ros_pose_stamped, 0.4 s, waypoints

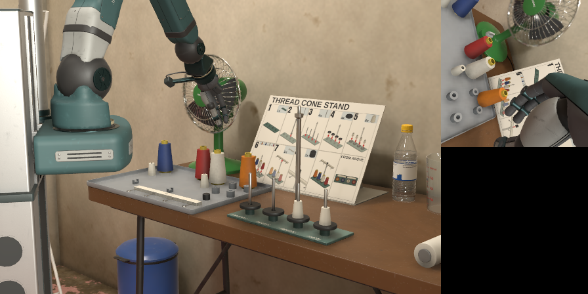R 408 336 975, 30 -12 -95, 39 92 1, 31, tips 15 24 125, 24 70 126, 6 70 125. Base. Camera 114 -1384 1233, 17 97 -19, 99 -17 0
pose: {position: {x: 0.4079, y: 0.3358, z: 0.9750}, orientation: {x: 0.196, y: 0.967, z: -0.029, w: 0.160}}
gripper: {position: 0.0309}
thumb: {thumb_x: 0.0153, thumb_y: 0.0238, thumb_z: 0.1246}
index: {index_x: 0.0238, index_y: 0.0697, index_z: 0.1255}
middle: {middle_x: 0.0063, middle_y: 0.0697, middle_z: 0.1249}
base: {forward: 0.0000, left: 0.0000, turn_left: 0.000}

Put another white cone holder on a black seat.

pose: {position: {x: 0.3911, y: 0.4539, z: 0.9607}, orientation: {x: 0.063, y: 0.977, z: -0.011, w: 0.205}}
gripper: {position: 0.0315}
thumb: {thumb_x: 0.0156, thumb_y: 0.0235, thumb_z: 0.1247}
index: {index_x: 0.0238, index_y: 0.0701, index_z: 0.1256}
middle: {middle_x: 0.0062, middle_y: 0.0704, middle_z: 0.1250}
